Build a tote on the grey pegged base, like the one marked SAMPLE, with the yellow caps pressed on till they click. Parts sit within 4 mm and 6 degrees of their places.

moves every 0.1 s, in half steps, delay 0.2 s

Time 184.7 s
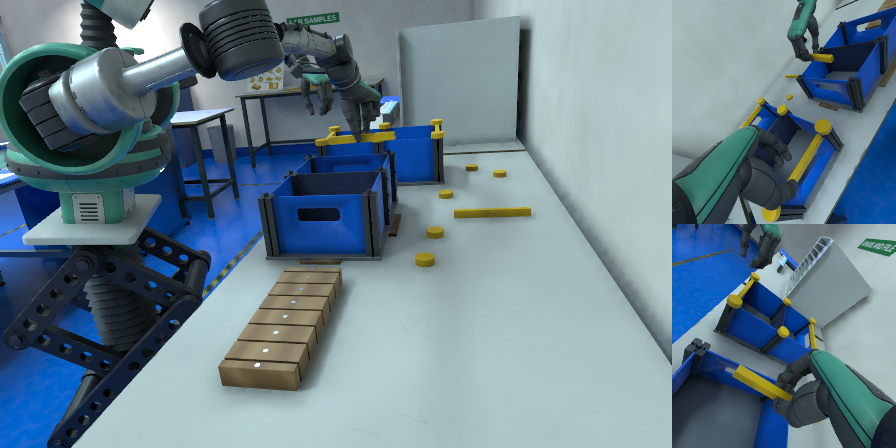C521 R509552529506600502535496594007t515535624i524557626m507558625r490543556l478542551e471498426 L487545607501600499420501560026t515474624i523433626m506433625r490460566l479461559e388508612

R489526519
R498516503
R500504500502500501500
hold
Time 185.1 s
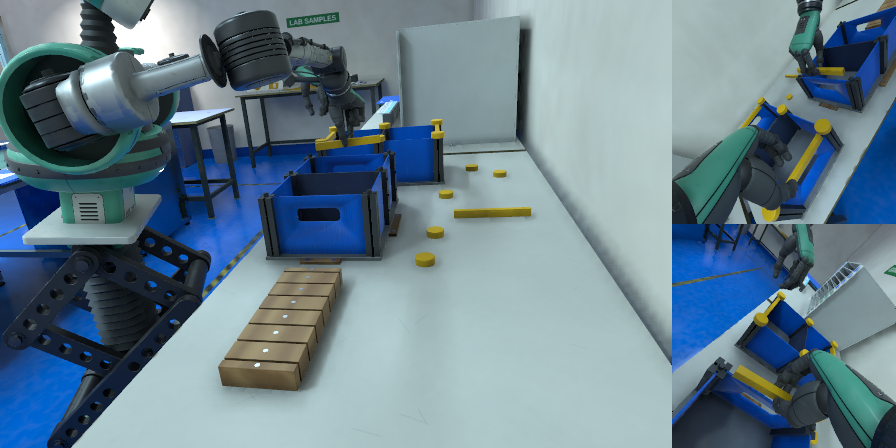C521 R504558537507600503523496597007t515535624i524557626m507558625r490543556l478542551e472501431 L487545607500600498420501560026t515474624i523433626m506433625r490460566l479461559e388508612

hold
hold
hold
R498500499
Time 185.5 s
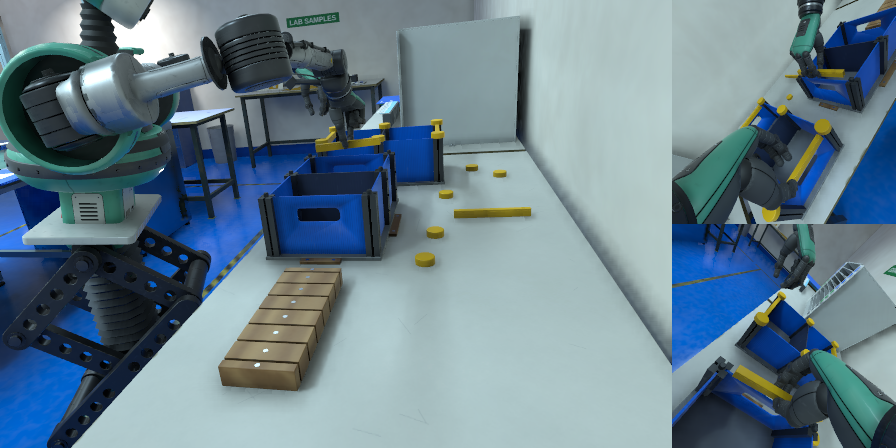C521 R504558537506600504523495597007t515535624i524557626m507558625r490543556l478542551e472502431 L487545607501600498420501560026t515474624i523433626m506433625r490460566l479461559e388508612

R499500497t503514496
hold
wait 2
R500506500497504501500
R500512500496506502500
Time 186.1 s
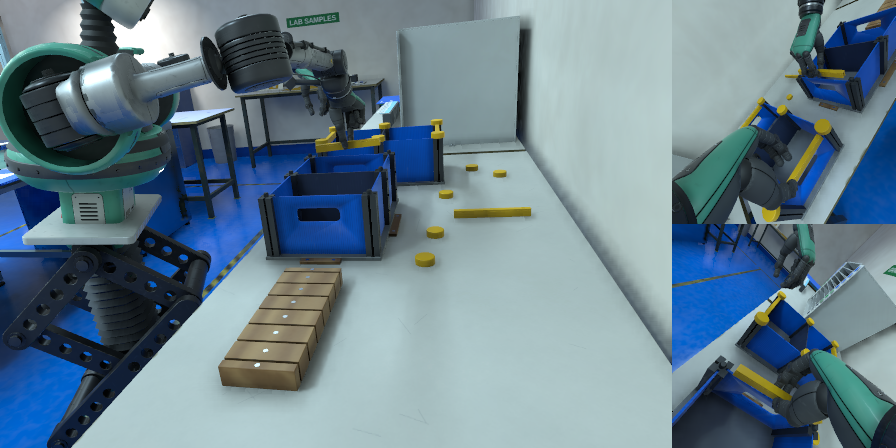C521 R504558537506600504523495597008t516535624i524557626m507558625r490543556l478542551e472502431 L487545607501600498420501560026t515474624i523433626m506433625r490460566l479461559e388508612

R500510500
R500504500500502500500
hold
R498498499
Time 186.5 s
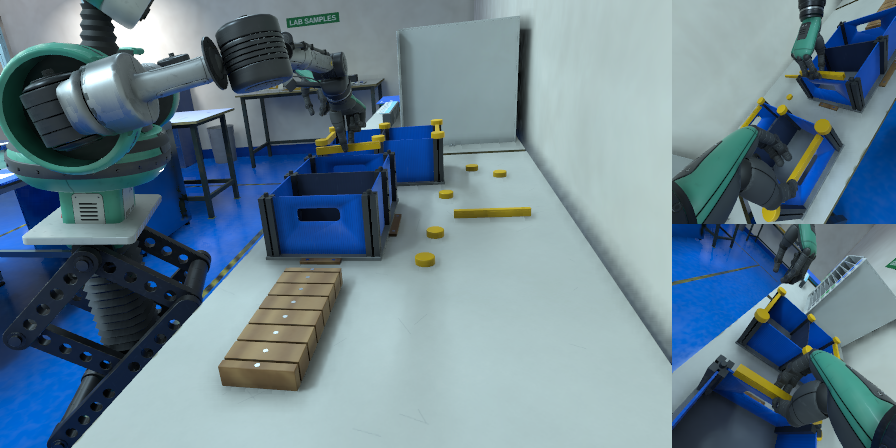C521 R504560537505600502526497596008t516535624i524557626m507558625r490543556l478542551e472502432 L487545607501600498420501560026t515474624i523433626m506433625r490460566l479461559e388508612

hold
R500500500497498501500
R499504502496498502500
R499506502496498502500
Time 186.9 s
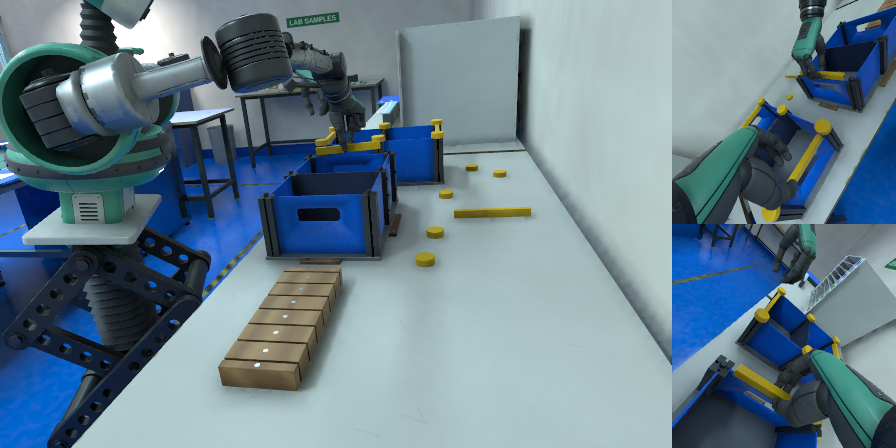C521 R504560537505600501526497597008t516535624i524557626m507558625r490543556l478542551e472502432 L487545607501600498420501560026t515474624i523433626m506433625r490460566l479461559e388508612

R500510500
R500510500
R500512500
R500510500501500503500
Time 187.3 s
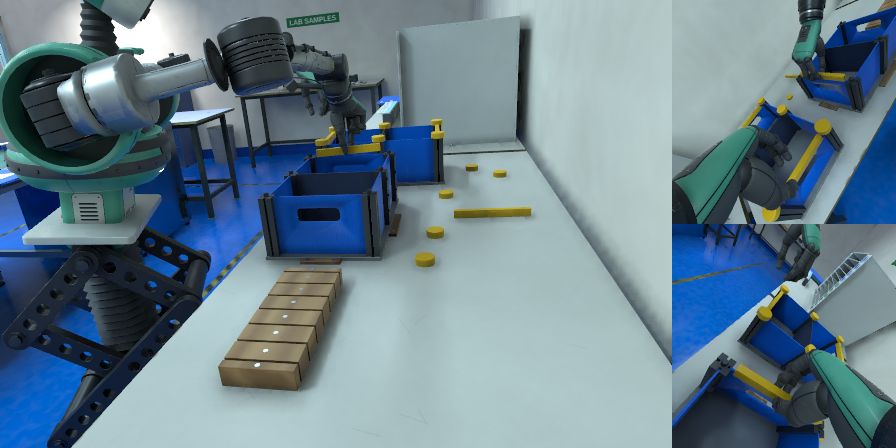C521 R504562537504600500525499597008t516535624i524557626m507558625r490543556l478542551e472503433 L487545607501600498420501560026t515474624i523433626m506433625r490460566l479461559e388508612

R501512498501500505500
R501510498501500505500
R501512498501500505500
R500510500501500505500
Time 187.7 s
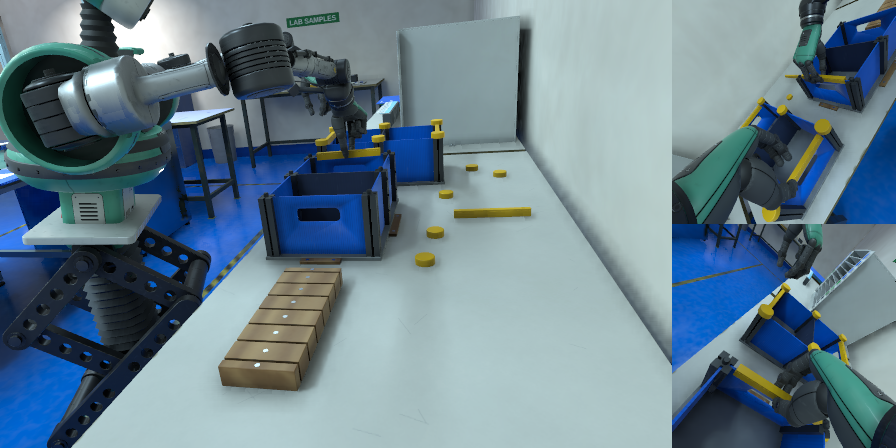C521 R504564537501600500525499597008t516535624i524557626m507558625r490543556l478542551e472505433 L487545607501600498420501560026t515474624i523433626m506433625r490460566l479461559e388508612

R500508500
R500504500501500503500
hold
hold
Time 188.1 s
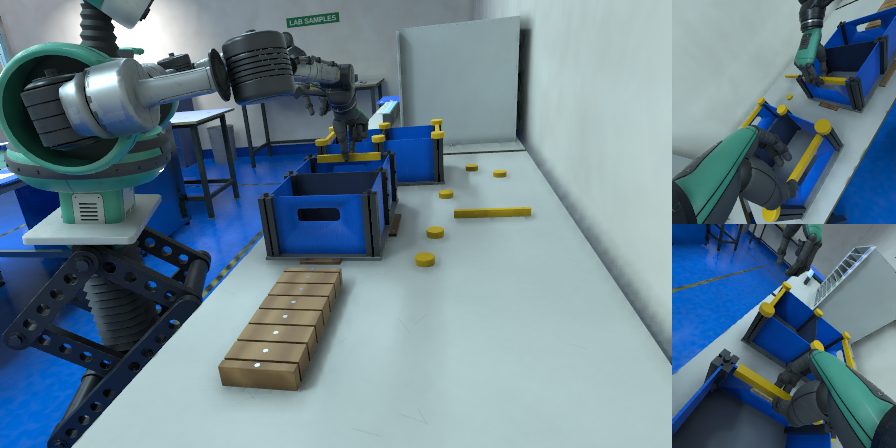C521 R504566537499600501525499597008t516535624i524557626m507557625r490543556l478542551e472507433 L487545607501600498420501560026t515474624i523433626m506433625r490460566l479461559e388508612

R501502498
R503502499
hold
Rt501511497i499494498m499495498
R501500498t500504499i500498499m500498499
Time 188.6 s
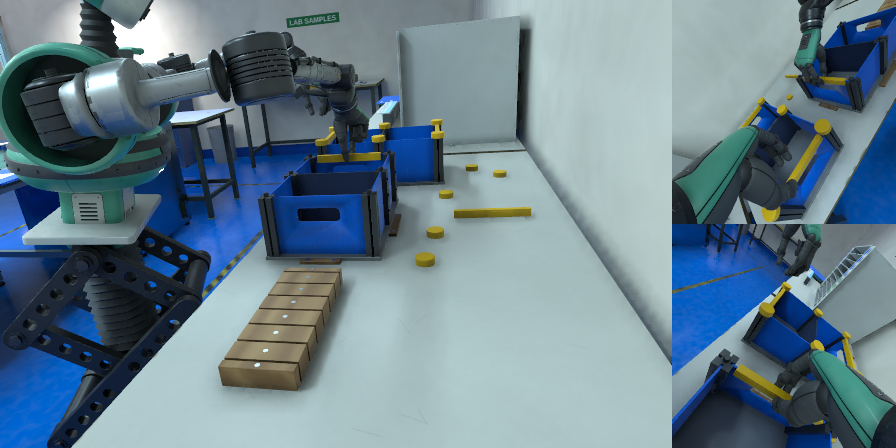C521 R505566537498600501525499597007t516535624i524557626m507557625r490543556l478542551e472507433 L487545607501600498420501560026t515474624i523433626m506433625r490460566l479461559e388508612

R501498498t500499500i500501500m500501500
Rt500499500i500502500m500502500
R500496500t500498500i500502500m500502500
Rt500498500i500502500m500502500
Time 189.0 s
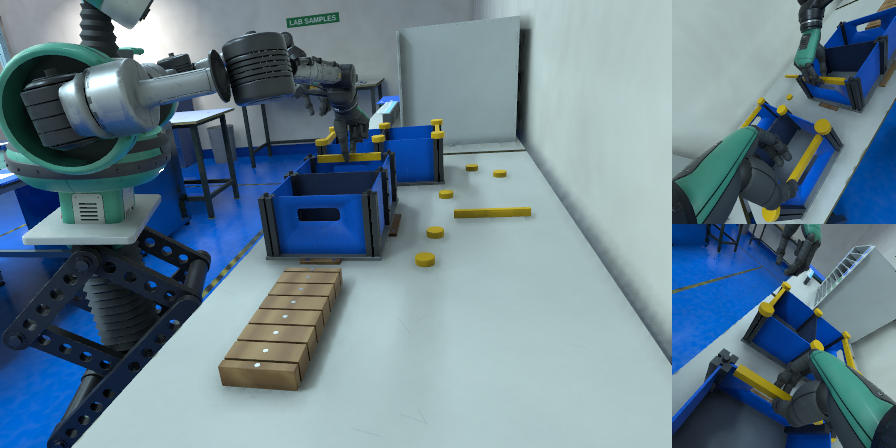C521 R505566536498600501525500597010t516533625i524558626m507558625r490543556l478542551e472507433 L487545607501600498420501560026t515474624i523433626m506433625r490460566l479461559e388508612

Rt500495500i500507500m500505500r500499501l500499501
Rt500496500i500506500r501497503l500500503
Rr500498506l500499504
R500494500r500499504l501498506
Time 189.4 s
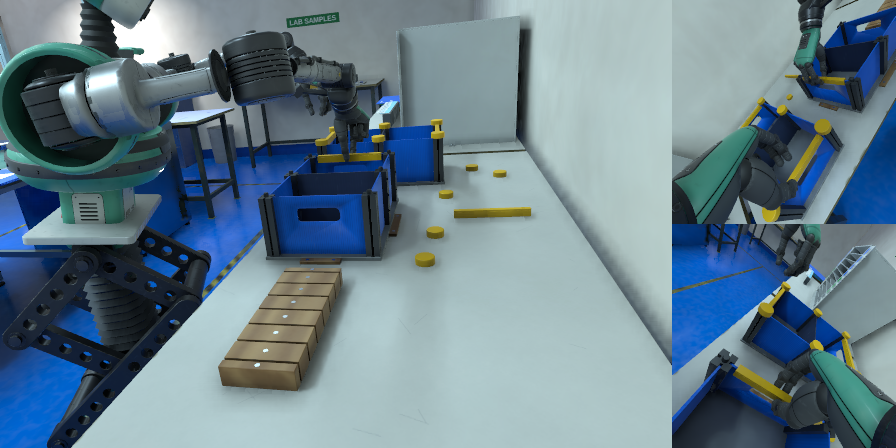C521 R505565536498600501525499597018t515530625i524562626m507562625r490542556l478542551e472507433 L487545607501600498420501560026t515474624i523433626m506433625r490460566l479461559e388508612

R500472500m500501500r500500503e497478501
R500446500r500500502l501499502e497472501
R497430501r500500502l500500502e496468500
R498434499i500499500r500500502
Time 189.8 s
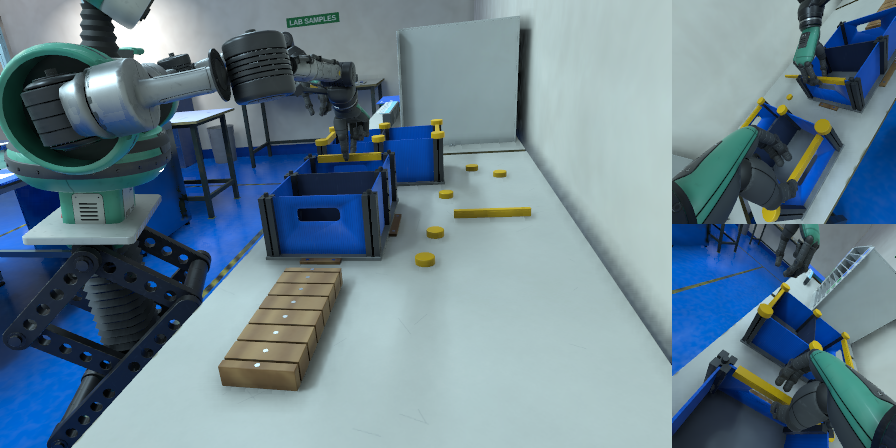C521 R505562537498600501525499597022t515528625i524565626m507565625r490540562l478540557e472504433 L487545607500600498420501560026t515474624i523433626m506433625r490460566l479461559e388508612

R500456500r500500502
Rr500500502l501500501
Rr500500502
Rl501499501
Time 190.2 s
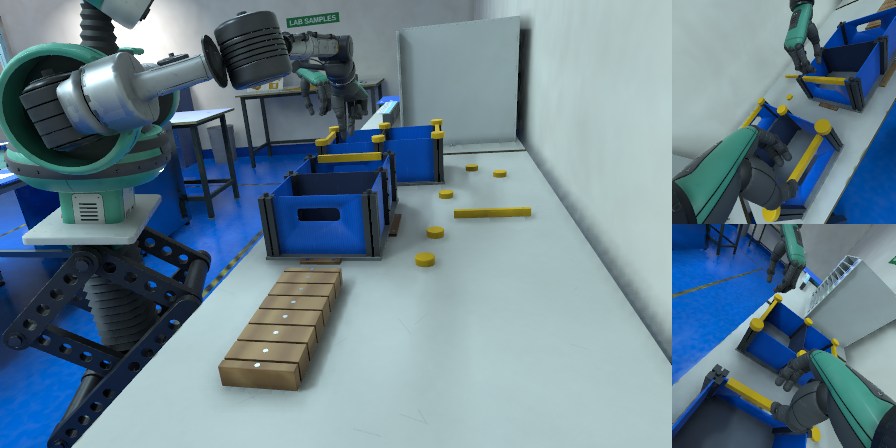C521 R505551537498600501525499597022t515528625i524565626m507565625r490540564l478540559e471500433 L487545607501600498420501560026t515474624i523433626m506433625r490460566l479461559e388508612

hold
R498498499 B501503495
B502509486
B504517474
R502502504 B505524463
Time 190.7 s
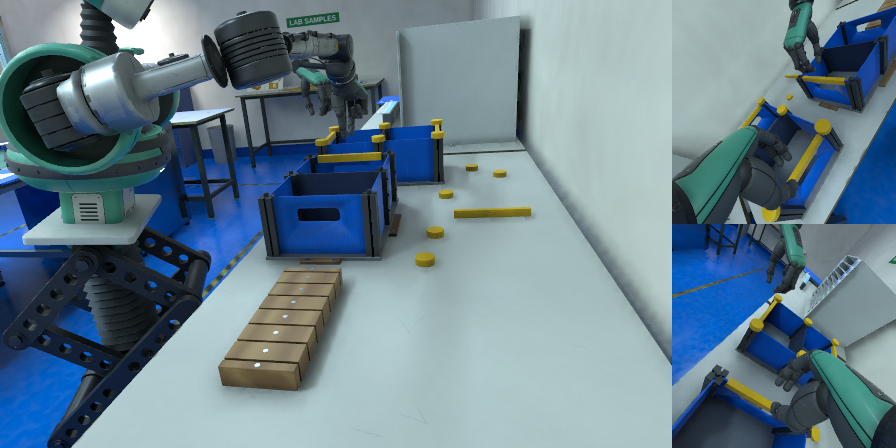C521 R505551536498600501526499597022t515528625i524564626m507565625r490540566l479539560e471500433 L488545606501600499421501561026t515474624i523433626m506433625r490460566l479461559e390508614

B507530453
B509536444
B511541436
B512545429
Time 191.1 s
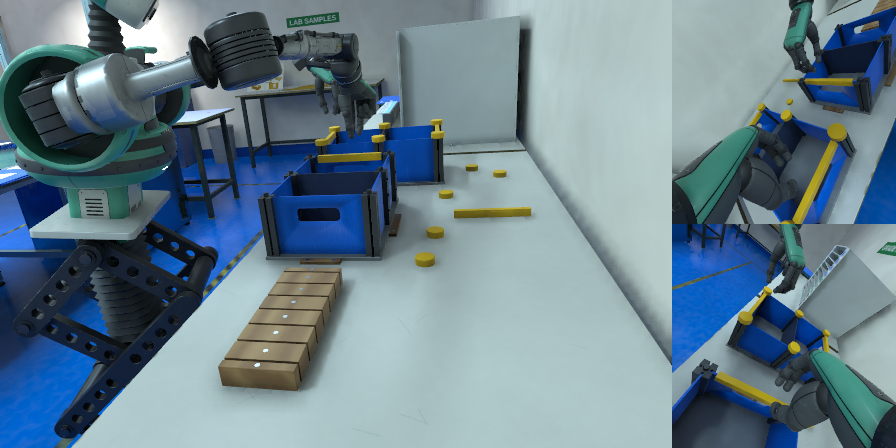C521 R511551532498600501537499593022t515528625i524564626m507565625r490540566l479539560e465500434 L502545604500600498428501569026t515474624i523433626m506433625r490460566l479461559e408508623

B513548424
B514551420
B515553417
B515554415
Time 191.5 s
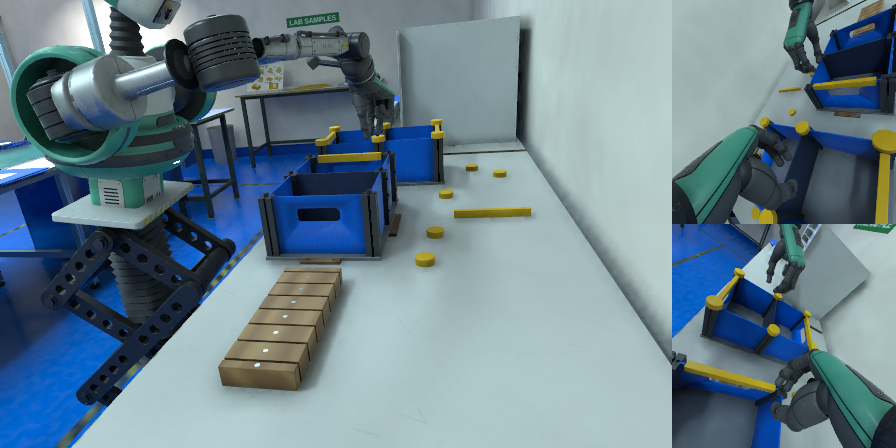C521 R522551523499600502555499584022t515528625i524564626m507565625r490540566l479539560e456500436 L527545596500600498443501582026t515474624i523433626m506433625r490460566l479461559e440508633

B515554415
B515553417
B514551420
B513547425
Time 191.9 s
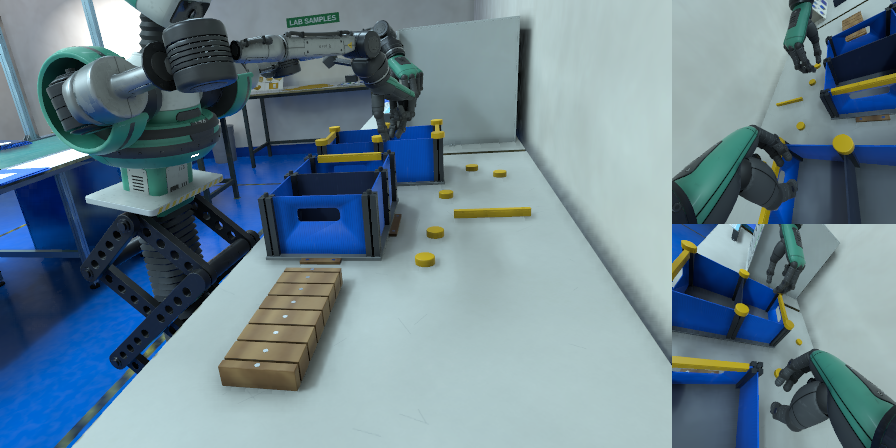C521 R531551510499600502573499568022t515528625i524564626m507565625r490540566l479539560e447500441 L554545579500600498465501594026t515474624i523433626m506433625r490460566l479461559e478508636

B512543431
B511539438
B509535446
B507529455
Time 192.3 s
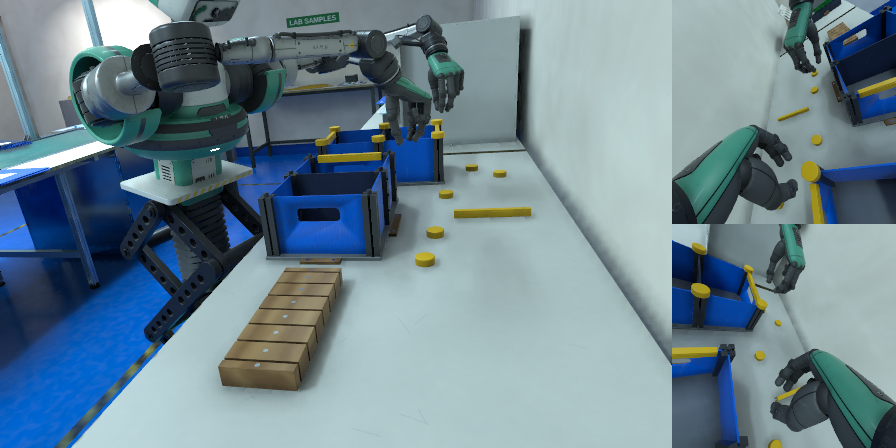C521 R537551497499600502586500551022t515528625i524564626m507565625r490540566l479539560e440500447 L574545560499600499485501599026t515474624i523433626m506433625r490460566l479461559e510508632

B505522466
B503515477
B501507488
hold
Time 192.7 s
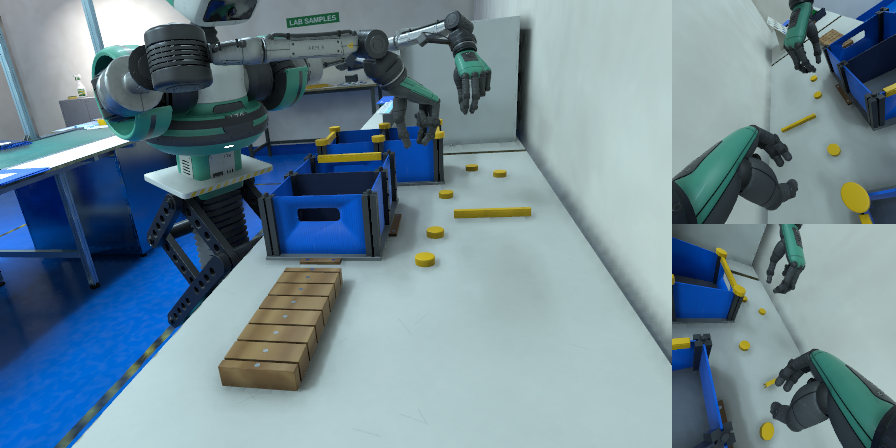C521 R539551489500600502591500541022t515528625i524564626m507565625r490540566l479539560e437500451 L583545547499600499497501600026t515474624i523433626m506433625r490460566l479461559e526508627

hold
hold
hold
hold
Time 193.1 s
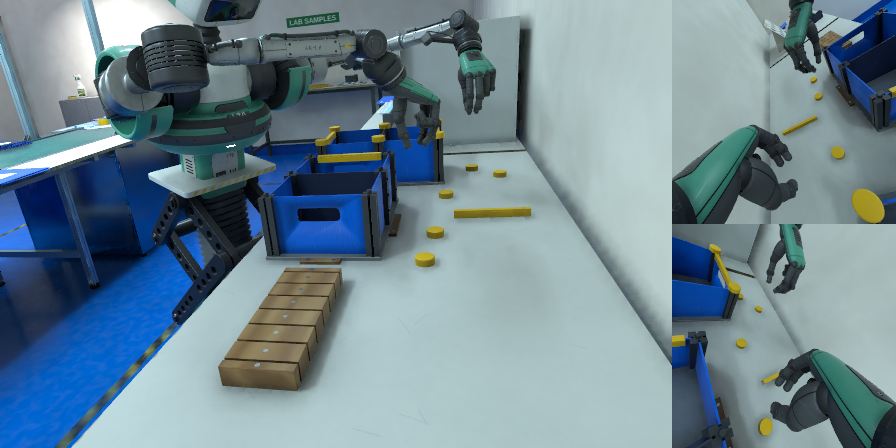C521 R539551488500600502592499539022t515528625i524564626m507565625r490540566l479539560e437500451 L583545546499600499498501600026t515474624i523433626m506433625r490460566l479461559e527508627

hold
hold
R497496498 L498500496
R491488495 L499510483500502500500
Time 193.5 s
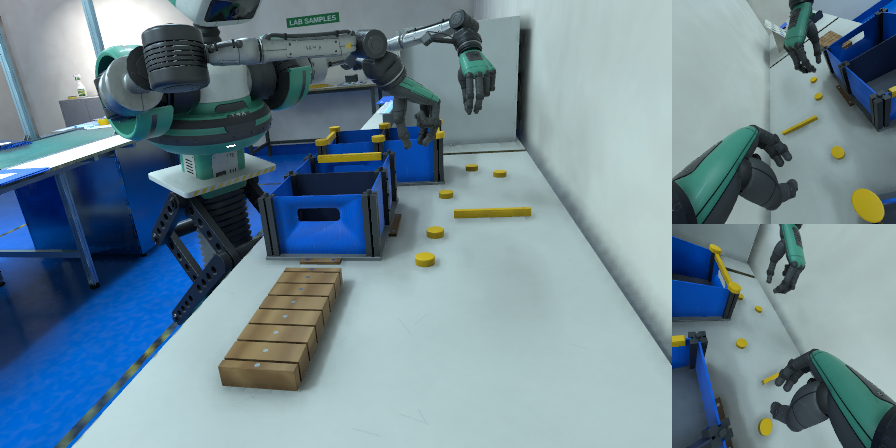C521 R539551488500600502592499540022t515528625i524564626m507565625r490540566l479539560e437500451 L583545546499600499498501600026t515474624i523433626m506433625r490460566l479461559e527508627

R482478487 L497524463500504500500
R455474466 L493544433498508499500
R425478446 L489562405498510499500
R400486426e401494443 L489574386497512501500
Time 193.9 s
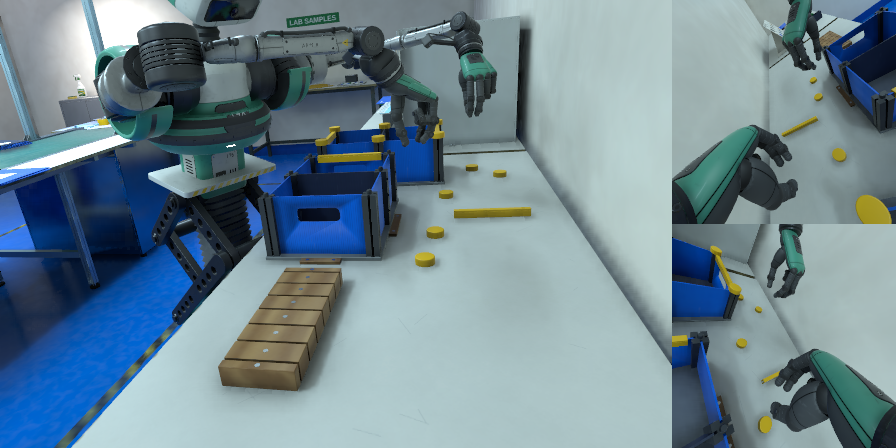C521 R536548486500600502592499539022t515528625i524564626m507565625r490540566l479539560e433499448 L583548541499600499500501600026t515474624i523433626m506433625r490460566l479461559e529507623

R389494417e387498447 L489576379496512500500
R384500414499500502500e381508454 L490578380497512498500
R384500417e379514465 L489578382495514497500
R384500417e377518475 L489576386494514499500
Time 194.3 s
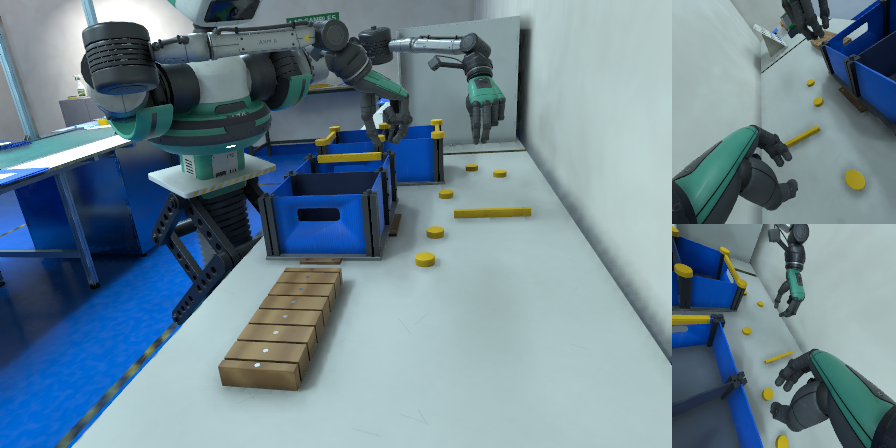C521 R517546471500600502592499539022t515528625i524564626m507565625r490540566l479539560e410499437 L582563518499600497508503600026t515474624i523433626m506433625r490460566l479461559e537505605

R383502416e378524485 L488574392496512500500
R384500414e381522496 L491554413497508498500
R384502414e389522506 L493538442498506499500
R383498416e396520514 L498514473
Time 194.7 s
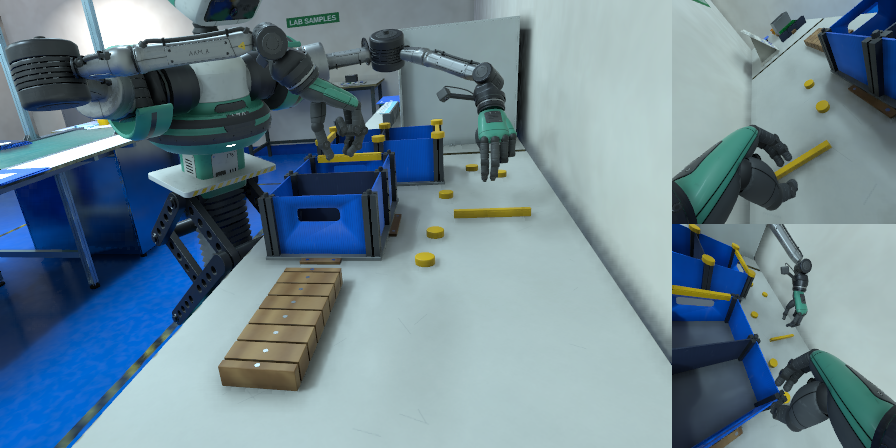C521 R494546454500600501592499539022t515528625i524564626m507565625r490540566l479539560e385503433 L580578495499600495517505598026t515474624i523433626m506433625r490460566l479461559e540511583

R382498417 L500504493498500499500e500512496
R382500417498500503500
R384502414
R385500412
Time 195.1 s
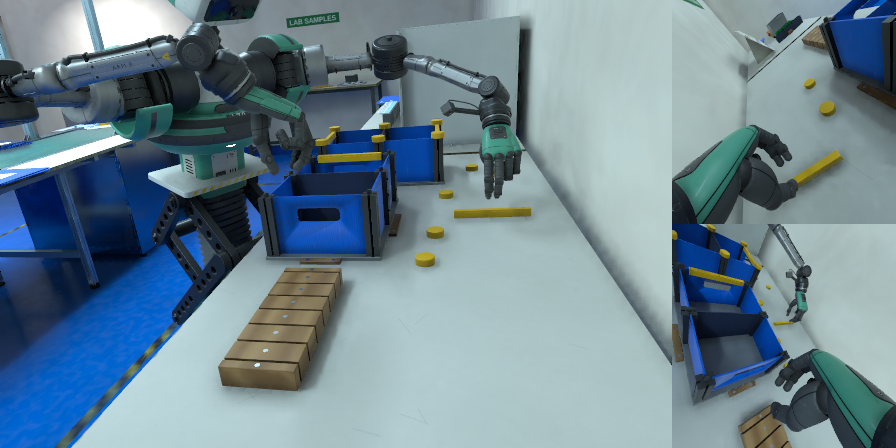C521 R470546437500600501592499539022t515528625i524564626m507565625r490540566l479539560e364508437 L580581490499600495519505598026t515474624i523433626m506433625r490460566l479461559e540514580

R384500414
R386500418
R395500423
R419500440499498502500
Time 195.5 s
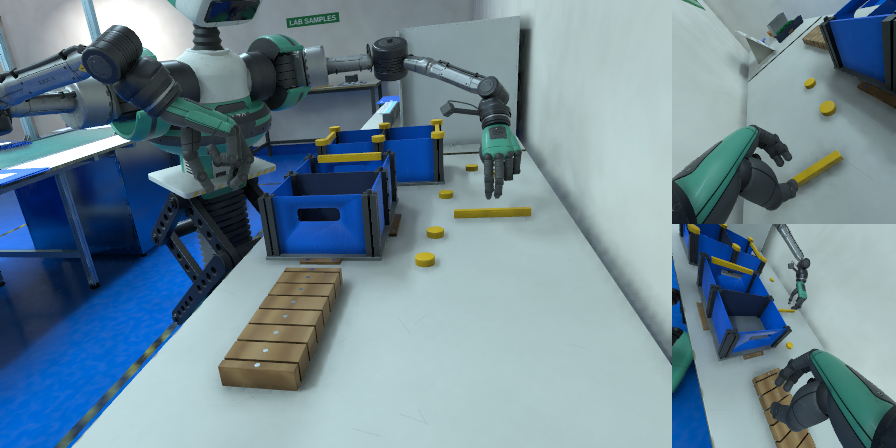C521 R447546419499600501592500539022t515528625i524564626m507565625r490540566l479539560e351512443 L580581490499600494519506598026t515474624i523433626m506433625r490460566l479461559e540513580

R445500460
R472500481
R490500494
hold
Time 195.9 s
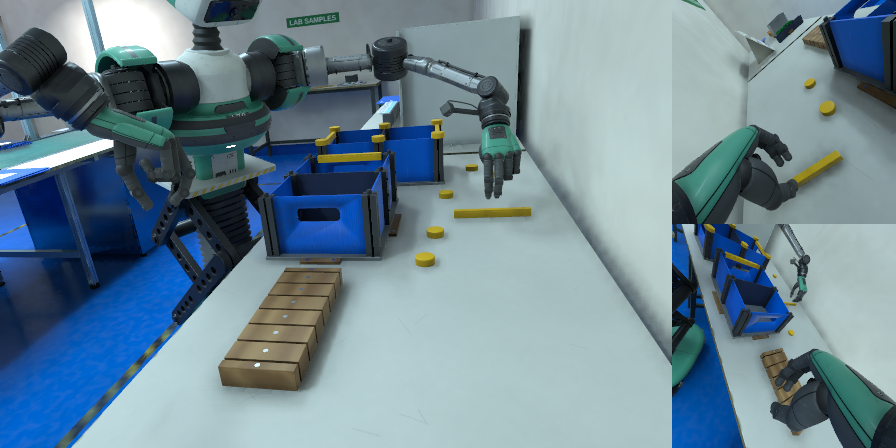C521 R432546408499600500592501540022t515528625i524564626m507565625r490540566l479539560e347513446 L580581490499600494519506598026t515474624i523433626m506433625r490460566l479461559e540513580

hold
hold
Le500518504
L498500499e499532509
L500500500e499536509
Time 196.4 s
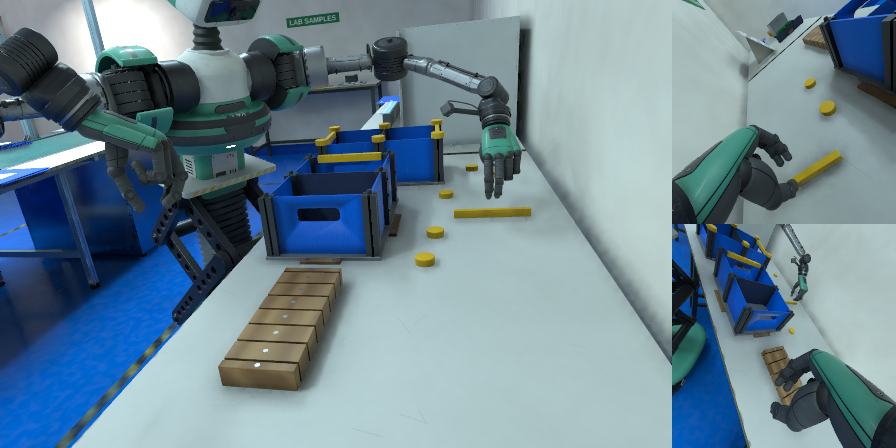C521 R432546408499600500592501540022t515528625i524564626m507565625r490540566l479539560e347513446 L580581490499600494519506598026t515474624i523433626m506433625r490460566l479461559e540514581

Le499534506
Le497534505
Le497534505
Le496534502
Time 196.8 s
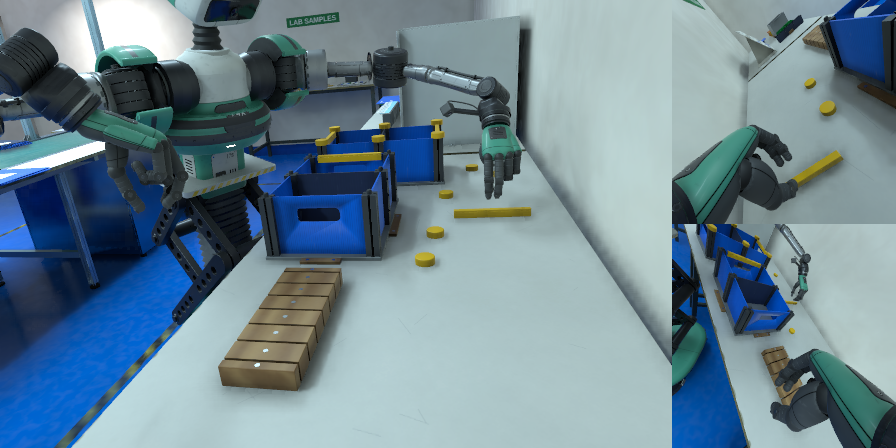C521 R432546408499600500592501540022t515528625i524564626m507565625r490540566l479539560e347512446 L580581490499600494519506598026t515474624i523433626m506433625r490460566l479461559e540522582

Le495534501
hold
hold
hold
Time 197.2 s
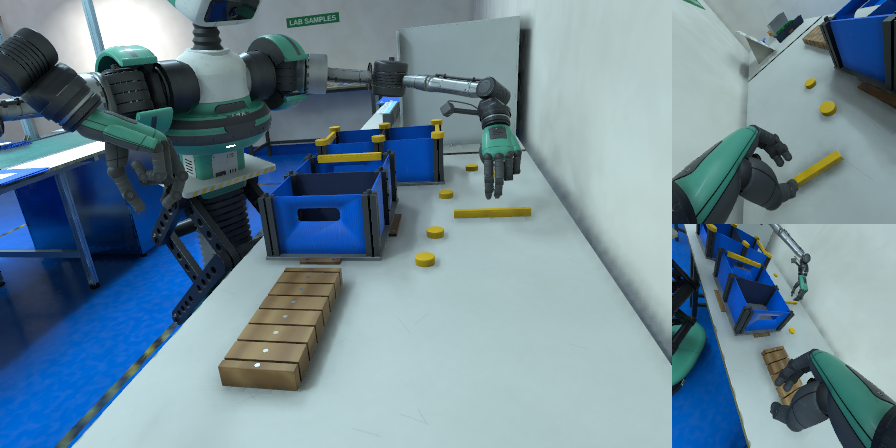C521 R432546408499600500592501540022t515528625i524564626m507565625r490540566l479539560e347512446 L580581490500600495519505598026t515474624i523433626m506433625r490460566l479461559e539528583

L497510501499502502500t500498500i500502500m500502500
L497522501t500497500m500501500r500500499
L496538502501502503500t501492499i500505499m500504499r500499498l500500498
L497544501501502503500t500499500i500502500m500501500r500499500l501500500
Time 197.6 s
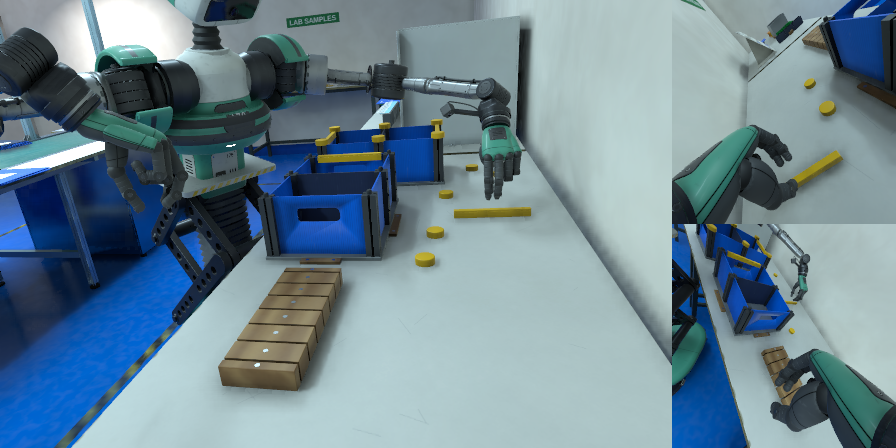C521 R432546408499600500592501540022t515528625i524564626m507565625r490540566l479539560e347512446 L579583490499600494520506598023t515472624i523434626m506434625r490460566l479461559e539529582

L499544502t500494499i500504499m500504499r500500499l500500499
L500534500t499503501i500499501m500499501r500500501l500500501
L500518500i500498500l500500501
L500506500r500500501
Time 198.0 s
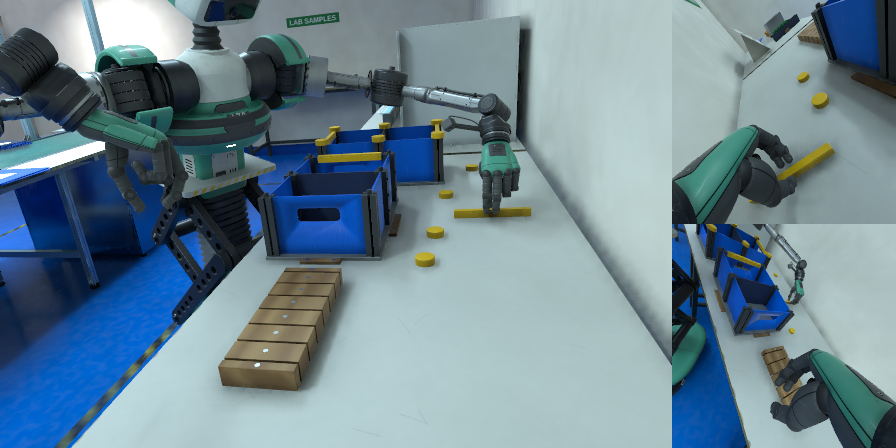C521 R432546408499600500592501540022t515528625i524564626m507565625r490540566l479539560e347512446 L579592490497600495521506598015t515468624i523438625m506437625r490460565l479461559e538532580

Li500499500
hold
Lt500496500i500502500m500503500
Lt500494500i500505500m500506500
Li500505500
Lt500494500i500505500m500506500
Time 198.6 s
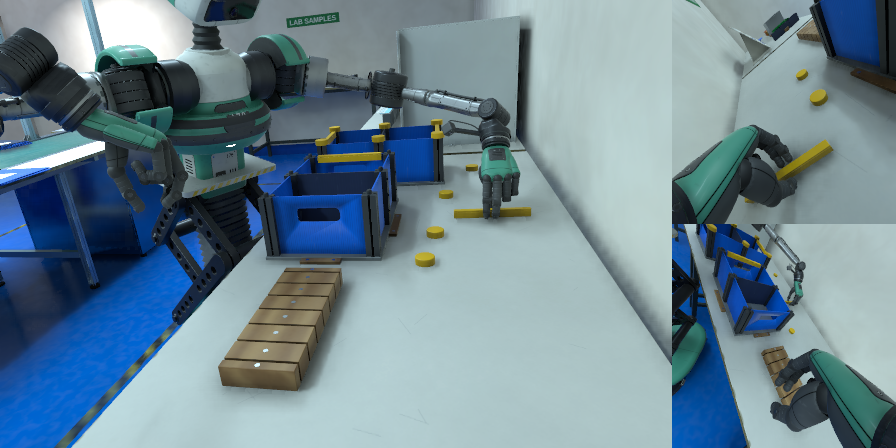C521 R432546408499600500592501540022t515528625i524564626m507565625r490540566l479539560e347512446 L579592490498600495520506598018t515470625i523436625m506436626r490460566l479461560e538533580

Lt500495500i500506500m500506500
Lt500499500i500506500m500501500
Lt500495498i500502499m500502498
Lt501489496i499503498m500504497r500500498l500500498
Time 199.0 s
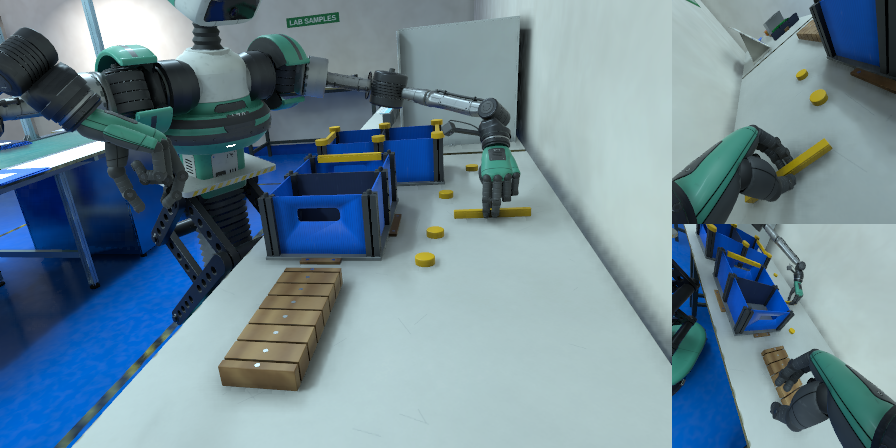C521 R432546408499600500592501540022t515528625i524564626m507565625r490540566l479539560e347512446 L579592490498600495520506598009t515466625i524441626m506442627r490460566l479461560e538533580

Lt502483494i499505497m500507496r500500497
Li499506498m500508497l501500497
L498496499i499507498r500500497l501499497
L494480499r500500497
